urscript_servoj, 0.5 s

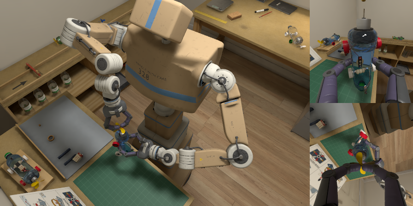R joints 126 -1 -101 90 -67 30 38, 367 5 249, 9 17 -98, -87 50 1, 2, tips 0 -10 130, 0 8 130. L joints 49 43 -79 108 -13 11 144, 370 6 125, 17 -96 -21, -98 -18 4, 45, tips 0 33 146, 0 -28 146. Torso joints 538. Base. Camera 710 410 1087, -50 -34 -79, -56 83 0
servoj([2.2042, -0.0222, -1.7578, 1.5720, -1.1740, 0.5165, 0.6557]) # right
rq_move(251) # right
set_thumb([0.000, -0.010, 0.130]) # right
set_index([0.000, 0.008, 0.130]) # right
servoj([0.8626, 0.7550, -1.3755, 1.8820, -0.2238, 0.1851, 2.5217]) # left
rq_move(165) # left
set_thumb([0.000, 0.033, 0.146]) # left
set_index([0.000, -0.028, 0.146]) # left
set_torso([0.538])
set_base([0.000, 0.000, 0.0000])

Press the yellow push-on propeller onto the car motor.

servoj([2.2117, -0.0672, -1.7819, 1.5101, -1.2013, 0.5761, 0.6254]) # right
rq_move(255) # right
set_thumb([0.000, -0.008, 0.128]) # right
set_index([0.000, 0.005, 0.128]) # right
servoj([0.8626, 0.7539, -1.3761, 1.8814, -0.2244, 0.1835, 2.5205]) # left
rq_move(194) # left
set_thumb([0.000, 0.016, 0.142]) # left
set_index([0.000, -0.005, 0.139]) # left
set_base([0.000, 0.000, -0.0001])
